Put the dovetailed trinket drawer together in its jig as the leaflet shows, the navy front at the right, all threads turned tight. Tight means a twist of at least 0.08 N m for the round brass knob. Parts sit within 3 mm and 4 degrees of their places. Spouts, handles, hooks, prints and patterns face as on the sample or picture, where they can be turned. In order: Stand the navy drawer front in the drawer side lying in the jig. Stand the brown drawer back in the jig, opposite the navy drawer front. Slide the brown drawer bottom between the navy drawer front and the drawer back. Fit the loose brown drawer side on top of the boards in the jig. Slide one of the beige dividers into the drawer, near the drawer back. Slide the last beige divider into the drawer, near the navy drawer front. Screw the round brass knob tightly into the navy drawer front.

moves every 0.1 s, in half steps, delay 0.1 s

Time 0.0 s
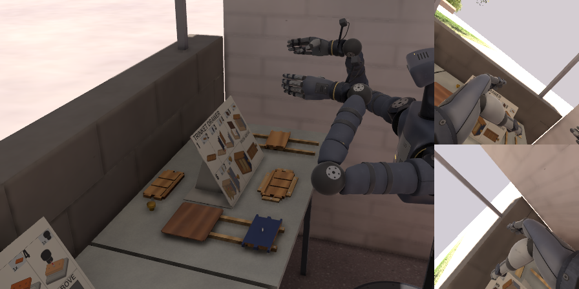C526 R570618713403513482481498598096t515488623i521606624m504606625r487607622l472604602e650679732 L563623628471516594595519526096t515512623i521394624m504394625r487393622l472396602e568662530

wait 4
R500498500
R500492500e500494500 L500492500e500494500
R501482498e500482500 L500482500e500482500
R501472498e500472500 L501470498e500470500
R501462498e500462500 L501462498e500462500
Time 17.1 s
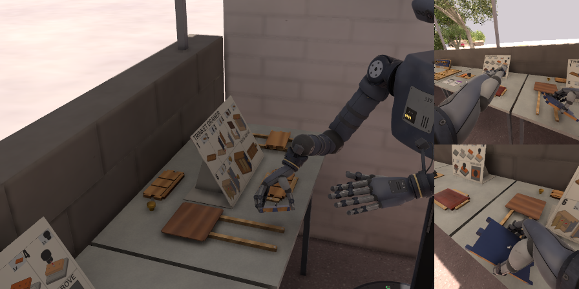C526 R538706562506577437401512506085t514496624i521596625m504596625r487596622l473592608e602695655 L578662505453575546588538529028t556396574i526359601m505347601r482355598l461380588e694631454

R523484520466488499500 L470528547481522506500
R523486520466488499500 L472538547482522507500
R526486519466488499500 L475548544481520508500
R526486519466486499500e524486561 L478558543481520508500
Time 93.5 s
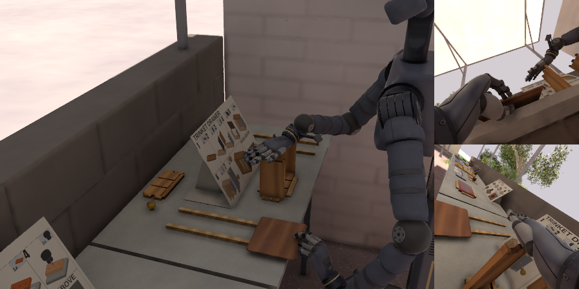C526 R534699607464589472426454451028t555604574i526641600m504654602r482644597l460622585e626691685 L552727544430500571500600500015t515467625i524437625m506437625r490460566l478461560e615683492

Lt500495500i500504500m500504500
Lt500495500i500504500m500505500
Lt500500499i500504500m500505500
Li500505500m500505500
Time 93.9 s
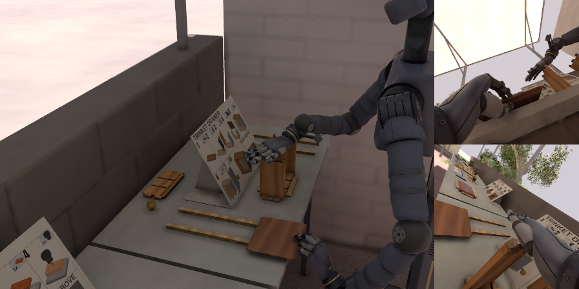C526 R534699607464589472426454451028t555604574i526641600m504654602r482644597l460622585e626691685 L553727544430500571500600500006t515463625i524442625m506442625r490460566l478461560e615683492

Lt500502500i500505500m500505500
Li500505500m500505500
Lt500497499i500501499m500501499
Lt501488496i499503498m499503498r500500498l501500498
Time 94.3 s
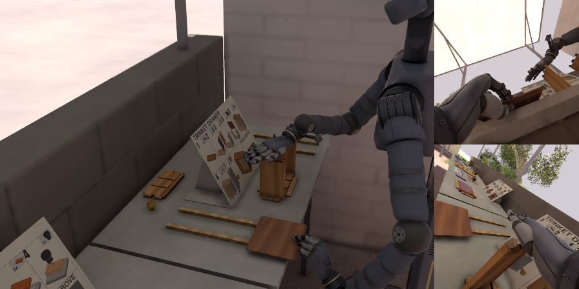C526 R534699607464589472426454451028t555604574i526641600m504654602r482644597l460622585e626691685 L553727544430500571500600500004t515466625i524447626m507447626r490460566l478461560e615683492

Lt502480492i498506497m499506496r500500497
Lt502479492i498509496m499509495l501500497
Li498510496r500500497l501500497
Lr500500497
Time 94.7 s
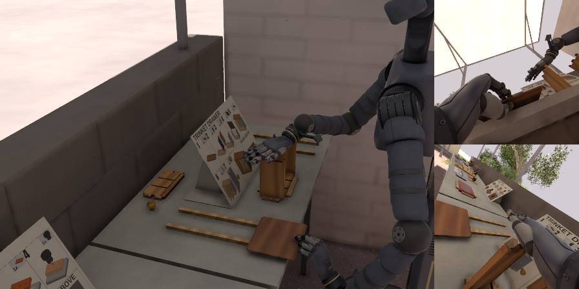C526 R534699607464589472426454451028t555604574i526641600m504654602r482644597l460622585e626691685 L552727544430500571500600500001t515462624i524447625m506446625r490460563l479460557e615683492

Lr500500497l500500498
Lr500500497l500500498
L500492500
L500480500r500499497l500499498
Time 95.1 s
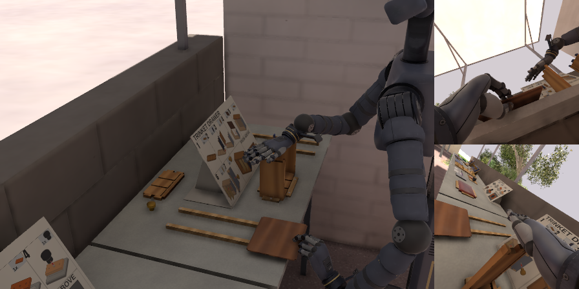C526 R534699607464589472426454451028t555604574i526641600m504654602r482644597l460622585e626691685 L553727544430500571500600500001t515462624i524447625m506446625r490460560l479460555e615683492

L501466498
L501456498l500499498
L500448500
L500442500t502482493i497510496r499499499l500499498
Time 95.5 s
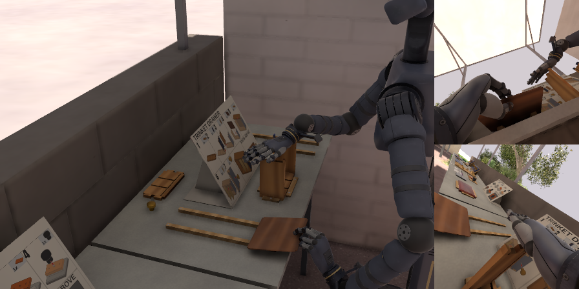C526 R534699607464589472426454451028t555604574i526641600m504654602r482644597l460622585e626691685 L553719544430500571501600500001t515462623i524446625m506446625r490459557l479459552e615678487

L500450500
L502468501
L500484500r500499499
hold
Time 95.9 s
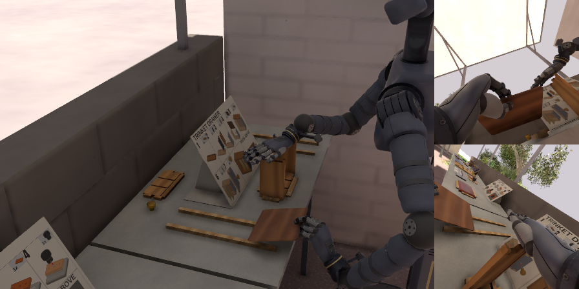C526 R534699607464589472426454451028t555604574i526641600m504654602r482644597l460622585e626691685 L553710544430501571501600500001t515462623i524446625m506446625r490458557l478458551e616670481

hold
hold
R506496519497506498500 L483460510494504488500e476446469
R508494539494510498500 L464418521486508475500
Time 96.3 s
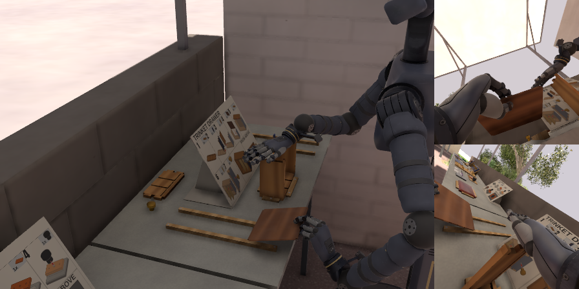C526 R535699608464589472424455453028t555604574i526641600m504654602r482644597l460622585e627691685 L551706544430504572504600498001t516462623i524445625m506446625r490457556l478458551e613665478

R511494546494512498500 L461404526486512469500
R509494544494514498500 L462410527486512469500
R507494538494512498500 L466422525488510473500e380356493
R507496530494510498500 L473436522491508478500e358362529
